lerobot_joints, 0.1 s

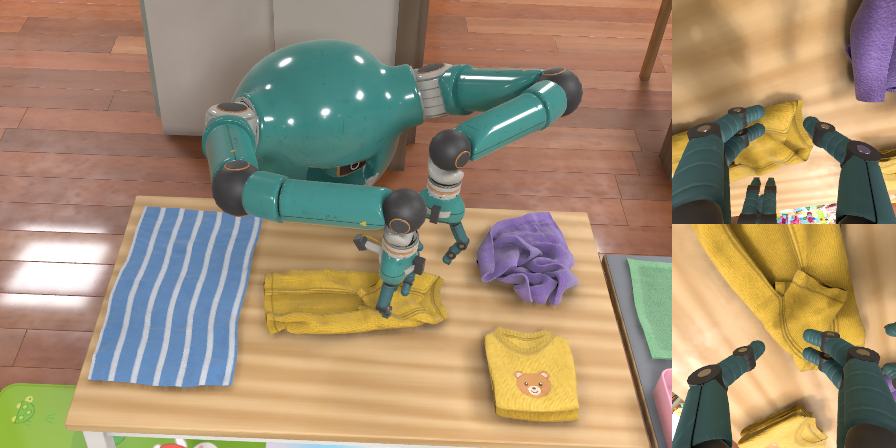R joints 143 47 -83 69 113 -100 -80, 591 -61 854, -10 3 -99, -70 71 9, 42, tips 0 -30 145, 12 29 147, -12 29 147. L joints 151 59 -89 102 -66 85 122, 503 56 852, 5 -6 -100, 67 74 -1, 42, tips 0 30 146, 12 -29 146, -12 -29 146. Torso joints 221. Base. Camera 1518 -526 1993, -68 26 -68, 34 94 2
{"right_j1.pos": 142.6, "right_j2.pos": 46.7, "right_j3.pos": -82.9, "right_j4.pos": 69.1, "right_j5.pos": 112.7, "right_j6.pos": -99.9, "right_j7.pos": -79.6, "right_grip.pos": 33, "right_thumb_x.pos": 0.0, "right_thumb_y.pos": -30.0, "right_thumb_z.pos": 145.5, "right_index_x.pos": 11.5, "right_index_y.pos": 28.8, "right_index_z.pos": 146.7, "right_middle_x.pos": -11.5, "right_middle_y.pos": 28.8, "right_middle_z.pos": 147.0, "left_j1.pos": 150.7, "left_j2.pos": 59.0, "left_j3.pos": -89.0, "left_j4.pos": 102.5, "left_j5.pos": -65.8, "left_j6.pos": 85.4, "left_j7.pos": 121.9, "left_grip.pos": 33, "left_thumb_x.pos": 0.0, "left_thumb_y.pos": 30.3, "left_thumb_z.pos": 145.5, "left_index_x.pos": 11.5, "left_index_y.pos": -28.9, "left_index_z.pos": 146.5, "left_middle_x.pos": -11.5, "left_middle_y.pos": -29.0, "left_middle_z.pos": 146.5, "t1.pos": 221.1, "forward.pos": 0.0, "left.pos": 0.0, "turn_left.pos": 0.0}

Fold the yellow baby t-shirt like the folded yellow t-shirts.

{"right_j1.pos": 143.0, "right_j2.pos": 44.0, "right_j3.pos": -83.6, "right_j4.pos": 65.3, "right_j5.pos": 112.8, "right_j6.pos": -100.1, "right_j7.pos": -71.6, "right_grip.pos": 33, "right_thumb_x.pos": 0.0, "right_thumb_y.pos": -29.8, "right_thumb_z.pos": 145.4, "right_index_x.pos": 11.5, "right_index_y.pos": 29.0, "right_index_z.pos": 146.7, "right_middle_x.pos": -11.5, "right_middle_y.pos": 28.9, "right_middle_z.pos": 146.9, "left_j1.pos": 150.8, "left_j2.pos": 59.4, "left_j3.pos": -89.6, "left_j4.pos": 103.5, "left_j5.pos": -67.0, "left_j6.pos": 84.1, "left_j7.pos": 126.3, "left_grip.pos": 33, "left_thumb_x.pos": 0.0, "left_thumb_y.pos": 30.5, "left_thumb_z.pos": 145.5, "left_index_x.pos": 11.5, "left_index_y.pos": -28.6, "left_index_z.pos": 146.4, "left_middle_x.pos": -11.5, "left_middle_y.pos": -29.2, "left_middle_z.pos": 146.4, "t1.pos": 221.1, "forward.pos": 0.0, "left.pos": 0.1, "turn_left.pos": 0.0}
